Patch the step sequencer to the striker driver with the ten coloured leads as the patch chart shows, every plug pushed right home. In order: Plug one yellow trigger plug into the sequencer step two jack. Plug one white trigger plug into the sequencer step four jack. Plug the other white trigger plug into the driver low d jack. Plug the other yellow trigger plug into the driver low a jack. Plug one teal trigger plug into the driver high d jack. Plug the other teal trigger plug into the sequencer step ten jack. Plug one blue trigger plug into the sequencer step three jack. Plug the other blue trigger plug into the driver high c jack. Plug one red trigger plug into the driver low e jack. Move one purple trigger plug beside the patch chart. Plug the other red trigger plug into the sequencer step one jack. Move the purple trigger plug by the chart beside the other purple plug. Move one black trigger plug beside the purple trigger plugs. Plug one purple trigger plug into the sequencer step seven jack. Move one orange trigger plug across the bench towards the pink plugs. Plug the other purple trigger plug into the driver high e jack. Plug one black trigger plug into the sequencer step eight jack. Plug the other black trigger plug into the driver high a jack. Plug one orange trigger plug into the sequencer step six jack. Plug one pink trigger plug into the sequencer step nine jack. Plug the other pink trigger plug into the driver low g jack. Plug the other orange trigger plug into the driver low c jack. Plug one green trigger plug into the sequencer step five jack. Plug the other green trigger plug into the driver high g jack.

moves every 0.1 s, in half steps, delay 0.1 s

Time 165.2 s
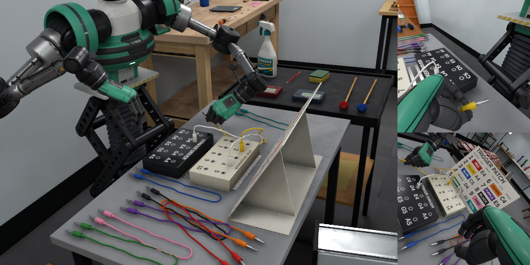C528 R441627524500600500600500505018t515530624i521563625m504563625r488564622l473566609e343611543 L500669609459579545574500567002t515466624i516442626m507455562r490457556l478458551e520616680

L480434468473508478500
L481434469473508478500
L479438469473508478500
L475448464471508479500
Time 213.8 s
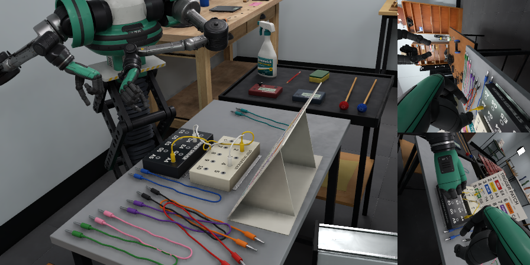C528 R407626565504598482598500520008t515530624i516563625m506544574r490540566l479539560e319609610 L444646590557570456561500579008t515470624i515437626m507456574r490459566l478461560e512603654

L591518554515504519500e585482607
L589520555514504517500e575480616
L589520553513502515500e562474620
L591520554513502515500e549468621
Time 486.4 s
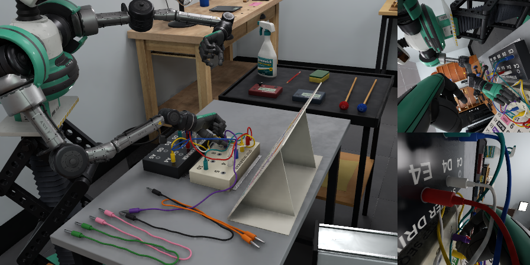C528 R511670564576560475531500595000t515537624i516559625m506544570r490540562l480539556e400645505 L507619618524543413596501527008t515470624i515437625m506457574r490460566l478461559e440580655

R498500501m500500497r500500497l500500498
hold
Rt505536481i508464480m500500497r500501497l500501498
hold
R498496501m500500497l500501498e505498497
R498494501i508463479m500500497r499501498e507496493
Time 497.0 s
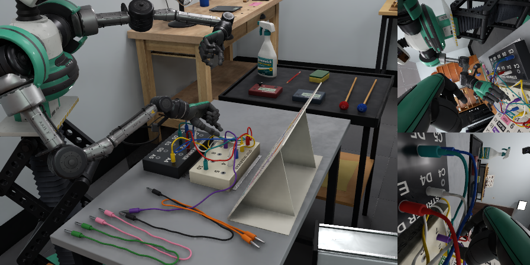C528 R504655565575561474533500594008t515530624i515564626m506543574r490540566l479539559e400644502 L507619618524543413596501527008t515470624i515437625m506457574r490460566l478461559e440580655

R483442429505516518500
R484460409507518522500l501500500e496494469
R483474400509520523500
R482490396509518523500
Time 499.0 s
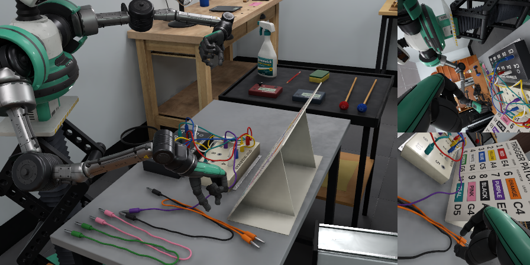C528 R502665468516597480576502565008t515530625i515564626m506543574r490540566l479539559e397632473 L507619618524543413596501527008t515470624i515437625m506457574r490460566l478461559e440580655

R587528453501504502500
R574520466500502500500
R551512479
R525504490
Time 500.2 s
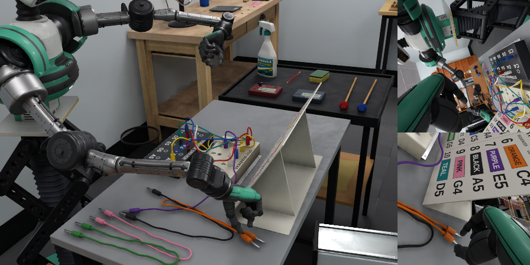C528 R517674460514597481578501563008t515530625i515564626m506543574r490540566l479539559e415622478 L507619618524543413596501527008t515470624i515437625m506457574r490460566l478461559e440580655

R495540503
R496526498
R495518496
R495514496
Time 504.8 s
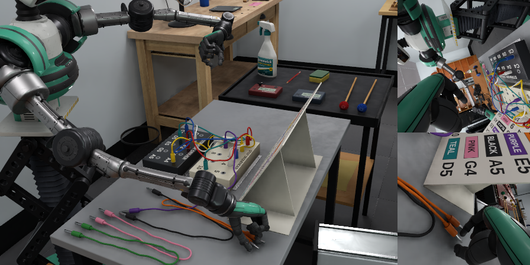C528 R522683455524593471577500564008t515530625i516562625m506543574r490540566l479539559e417622480 L507619618524543413596501527008t515470624i515437625m506457574r490460566l478461559e440580655

R487500487
R489500491
R492500496
R497500502502500503500
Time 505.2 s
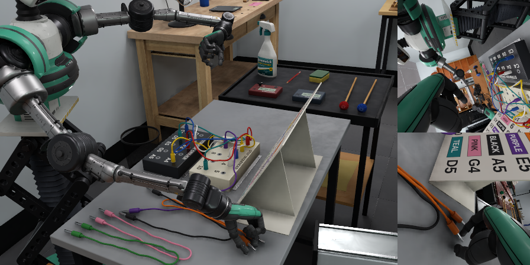C528 R519683453525592470577499564008t515530625i516562625m506543574r490540566l479539559e414624479 L507619618524543413596501527008t515470624i515437625m506457574r490460566l478461559e440580655

R500498507506500505500
R502498513508500509500
R499500516508500509500
R495498518510500508500
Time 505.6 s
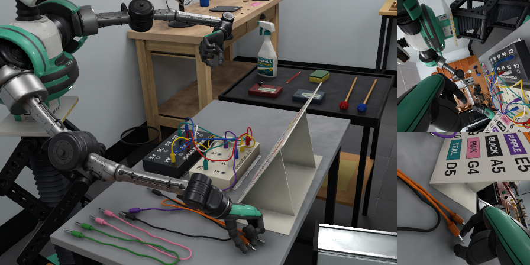C528 R519683455522594474577500564008t515530625i516562625m506543574r490540566l479539559e415623479 L507619618524543413596501527008t515470624i515437625m506457574r490460566l478461559e440580655

R492498517510500508500
R493500515510500508500
R494504509506500505500
R496504505
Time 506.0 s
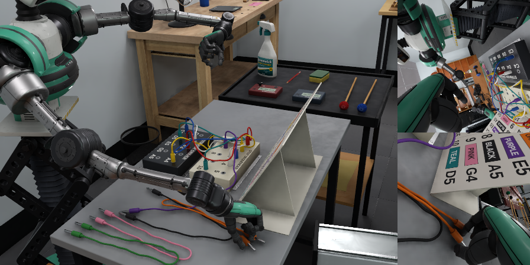C528 R518684458517597480577500564008t515530625i516562625m506543574r490540566l479539559e417622480 L507619618524543413596501527008t515470624i515437625m506457574r490460566l478461559e440580655

hold
Ri500501501
Ri499501501
Ri499502501
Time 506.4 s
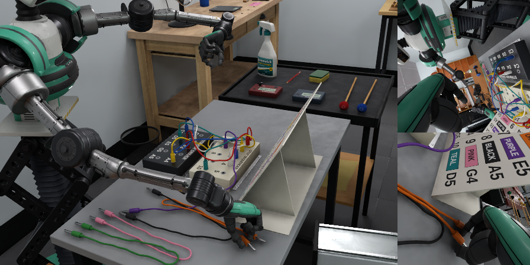C528 R517684459516597481577500564007t514530624i516562625m506543574r490540566l479539559e417622480 L507619618524543413596501527008t515470624i515437625m506457574r490460566l478461559e440580655

Ri499502500
hold
R498504501t500506500i500495500
Ri500496500
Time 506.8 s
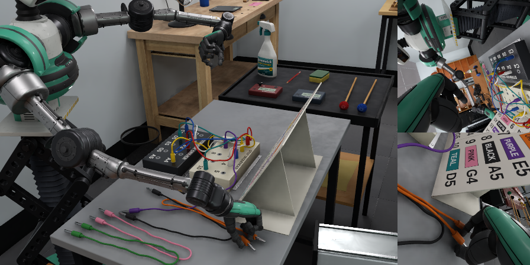C528 R517684459516597481577500564008t515530625i515562625m506543574r490540566l479539559e417622480 L507619618524543413596501527008t515470624i515437625m506457574r490460566l478461559e440580655

R497506502i500495500
R495506503t500501499
Rt501506498i501492498r500500499l500500499
R496508501t501512496i502487496m500500497r500500497l500500497
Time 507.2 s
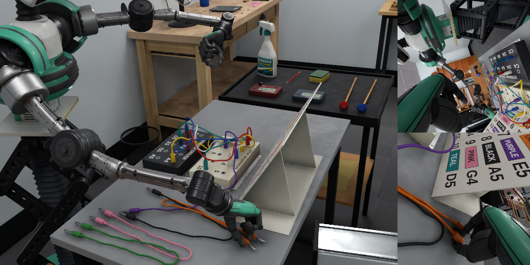C528 R517684460516597481577499564003t515534625i515560626m506543574r490540566l479539559e416623480 L507619618524543413596501527008t515470624i515437625m506457574r490460566l478461559e440580655

Rt502515495i503484494
Rm500500497r500500497
Rt502514495m500500497r500500497l501501498
Rm500500497l501501498
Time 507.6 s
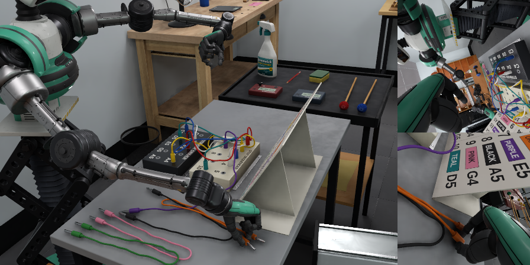C528 R517684460516597481577499564001t515535624i516559626m506544571r490540563l479539557e416623480 L507619618524543413596501527008t515470624i515437625m506457574r490460566l478461559e440580655

Rm500500497r500500497l501501498
Rt502514496m500500497r500500497l500500498
hold
Rm500500497r500501497l500500498
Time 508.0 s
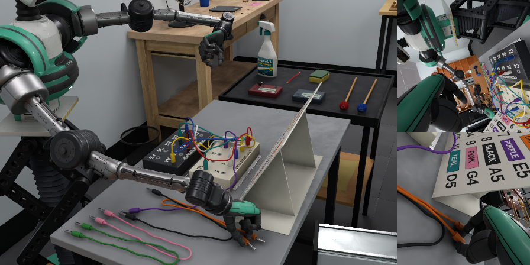C528 R517684460516597482577499564001t515536624i516559626m507544567r490540560l479540554e416623480 L507619618524543413596501527008t515470624i515437625m506457574r490460566l478461559e440580655

hold
R497504499m500500497l500501498
R497498499
R497488499m500501498r499501499
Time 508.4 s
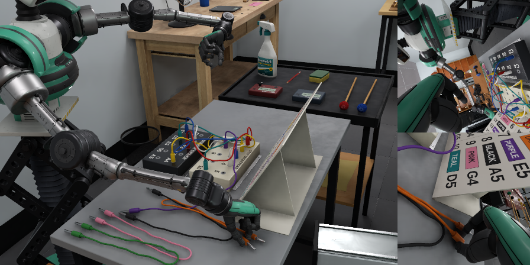C528 R517683460516597481577500564001t515536624i516559626m507544564r490541557l479541551e416623480 L507619618524543413596501527008t515470624i515437625m506457574r490460566l478461559e440580655

R496474501500502500500
R495458503500504500500
R490448507500506500500r500502499l500501500e479516495
R487444509500508500500e475516493
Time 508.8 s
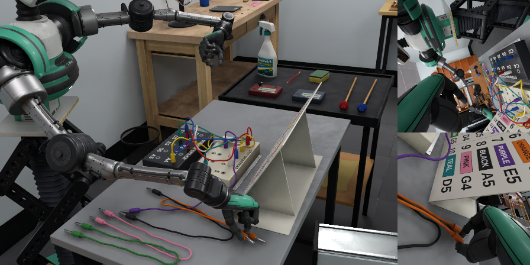C528 R516677460515597481578500562001t515535624i516558626m507545563r490542557l478541551e413624479 L507619618524543413596501527008t515470624i515437625m506457574r490460566l478461559e440580655

R485442510501510502500e476514490
R483440511501512502500
R481444515500512500500
R472450519500514500500
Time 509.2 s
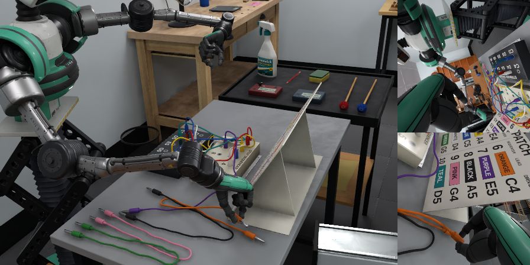C528 R513666463514597480583500556001t515535624i516558626m507545563r490543556l478542551e408628477 L507620618524543413596501527008t515470624i515437625m506457574r490460566l478461559e440580656

R457460529500520500500
R447470539501526502500t503515495
R441476545499528503500
R438478547499530503500
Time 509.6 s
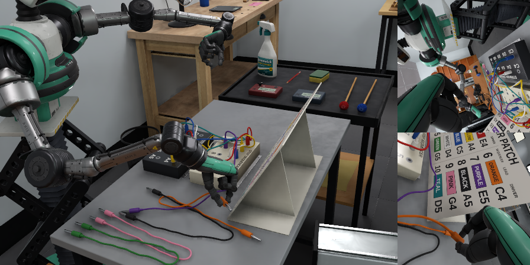C528 R502657470510597478591500540001t515535624i516558626m507545563r490543556l478542551e396634475 L507619618524543413596501527008t515470624i515437625m506457574r490460566l478461559e440580656

R437480546500530500500
R437480546500530500500
R435482547501530502500
R435484547499532503500e466524528
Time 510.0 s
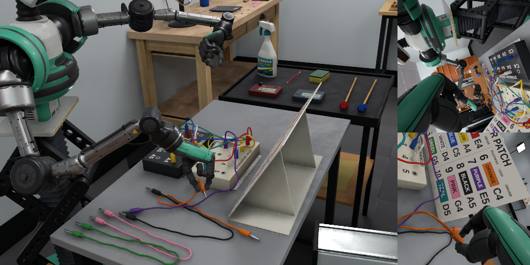C528 R489653480506597476598499520001t515535624i516558626m507545563r490543556l478542551e386640478 L507619618524543413596501527008t515470624i515437625m506457574r490460566l478461559e440580656

R435490547499534503500
R436492548499534503500
R436494548499534503500
R435494547499534503500
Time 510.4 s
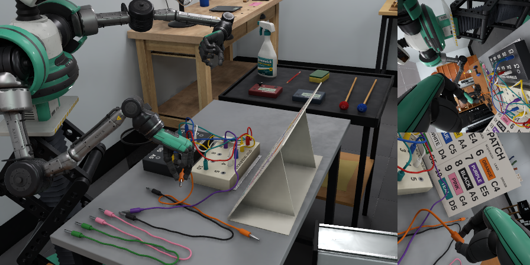C528 R477651488500597476600499498001t515535624i516558626m507545563r490543556l478542551e381643483 L507619618524543413596501527008t515470624i515437625m506457574r490460566l478461559e440580655

R435496547499536503500
R435498547499536503500
R437500546499534503500
R439512542499532503500
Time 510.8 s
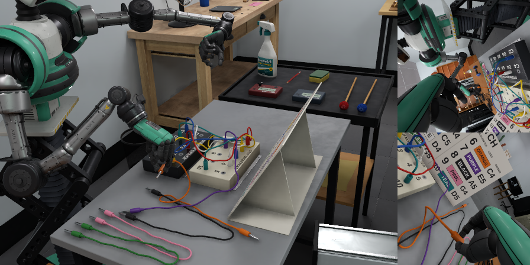C528 R463650498494597477596500473001t515535624i516558626m507545563r490543556l478542551e375647489 L507619618524543413596501527008t515470624i515437625m506457574r490460566l478461559e440580655

R441530538499530503500
R444544531499530503500
R444550528499530503500
R446554527501528502500
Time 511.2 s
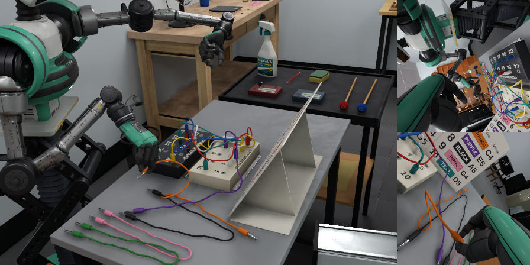C528 R451656505488597479588500453001t515535624i516558626m507545563r490543556l478542551e368649495 L507619618524543413596501527008t515470624i515437625m506457574r490460566l478461559e440580655

R447554529500526500500e445504533
R450552527498524501500e448502533
R455550526498522501500
R458546524501518502500
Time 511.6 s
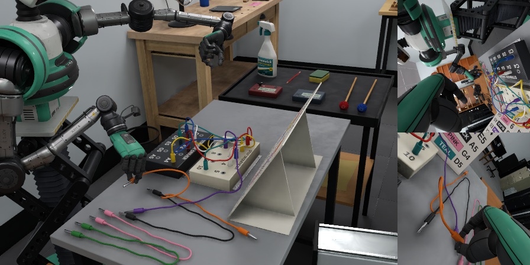C528 R440667511485597481578500437001t515535624i516558626m507545563r490543556l478542551e356650501 L507619618524543413596501527008t515470624i515437625m506457574r490460566l478461559e440580656

R463546523501514502500
R464544522501510502500
R466542521500510500500
R472538516500508500500
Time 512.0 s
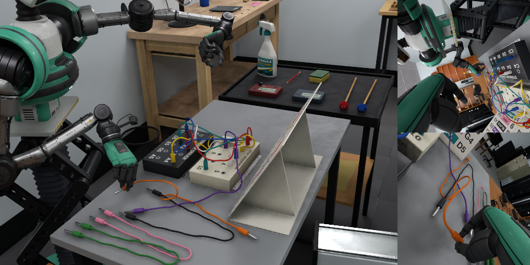C528 R432677516482597483571501430001t516535624i516558626m507545563r490543556l478542551e348648505 L507619618524543413596501527008t515470624i515437625m506457574r490460566l478461559e440580655

R483532511498506501500
R493522505
R497516502
hold
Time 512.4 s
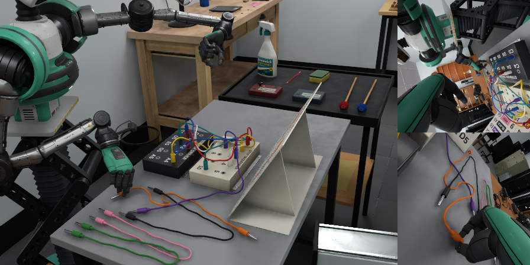C528 R429683518481597483568500427001t516535624i516558626m507545563r490543556l478542551e345647506 L507619618524543413596501527008t515470624i515437625m506457574r490460566l478461559e440580655

R500502500
R502500499502500499500
hold
hold
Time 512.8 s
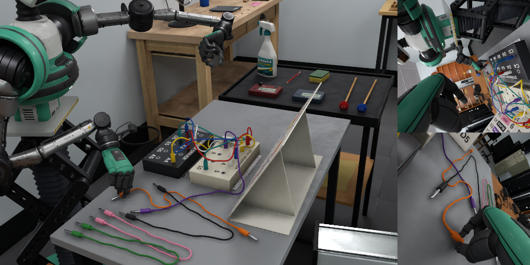C528 R429684518482597484568501427001t516535624i516558626m507545563r490543556l478542551e344647506 L507619618524543413596501527008t515470624i515437625m506457574r490460566l478461559e440580655

hold
hold
Rt504515495i502486495
hold
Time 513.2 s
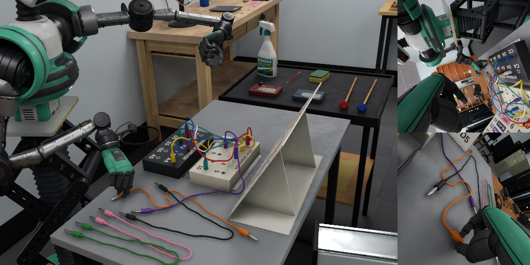C528 R429684518482597484568501427001t516535624i516558626m507545563r490543556l478542551e344647506 L507619618524543413596501527008t515470624i515437625m506457574r490460566l478461559e440580655

Rt502508498i501493498
Rt499500500i501500500
Rt499499500i500501500
Rt499499500i500502500
